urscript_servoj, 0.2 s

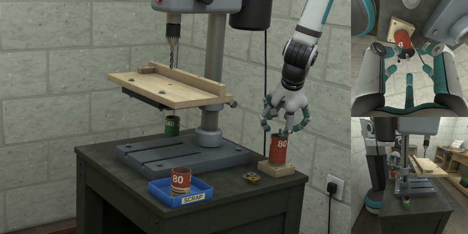R joints -33 36 130 -70 30 148, 448 116 146, 30 -37 -88, 60 -65 47, 67, tips 0 -41 147, 39 -12 146, 25 34 147, -24 34 146, -39 -12 146. Torso joints 780. Camera -208 1484 575, 58 -77 -28, -79 -61 5
servoj([-0.5845, 0.6210, 2.2721, -1.2211, 0.5230, 2.5752])
rq_move(147)
set_thumb([0.000, -0.041, 0.147])
set_index([0.039, -0.012, 0.146])
set_middle([0.025, 0.034, 0.147])
set_ring([-0.024, 0.034, 0.146])
set_little([-0.039, -0.012, 0.146])
set_torso([0.780])

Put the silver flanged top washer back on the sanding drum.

servoj([-0.5746, 0.5952, 2.2304, -1.0137, 0.4967, 2.2865])
rq_move(162)
set_thumb([0.000, -0.035, 0.147])
set_index([0.033, -0.011, 0.147])
set_middle([0.021, 0.029, 0.147])
set_ring([-0.021, 0.029, 0.147])
set_little([-0.034, -0.011, 0.147])
